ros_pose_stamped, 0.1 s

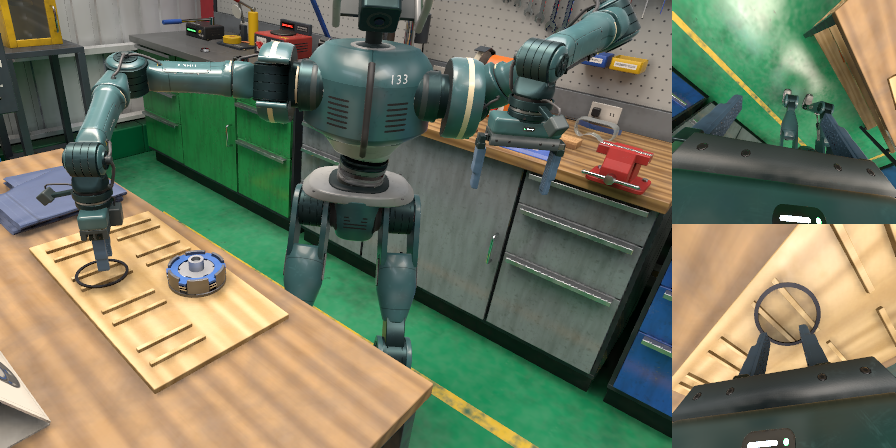R 409 -494 62, 0 1 -100, -94 -34 0, 42. L 401 254 295, 0 0 -100, 0 -100 0, 110. Base. Camera 1229 -19 644, -87 -2 -49, -7 100 7
right_pose: {position: {x: 0.4089, y: -0.4943, z: 0.0624}, orientation: {x: -0.817, y: 0.576, z: 0.001, w: 0.004}}
right_gripper: {position: 0.0419}
left_pose: {position: {x: 0.4013, y: 0.2545, z: 0.2953}, orientation: {x: 1.000, y: 0.000, z: 0.000, w: 0.000}}
left_gripper: {position: 0.1100}
base: {forward: 0.0000, left: 0.0000, turn_left: 0.000}

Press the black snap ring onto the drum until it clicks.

right_pose: {position: {x: 0.4104, y: -0.5083, z: 0.0555}, orientation: {x: -0.817, y: 0.576, z: -0.002, w: 0.002}}
left_pose: {position: {x: 0.4013, y: 0.2547, z: 0.2953}, orientation: {x: 1.000, y: 0.000, z: 0.000, w: 0.000}}
base: {forward: 0.0000, left: 0.0001, turn_left: 0.000}
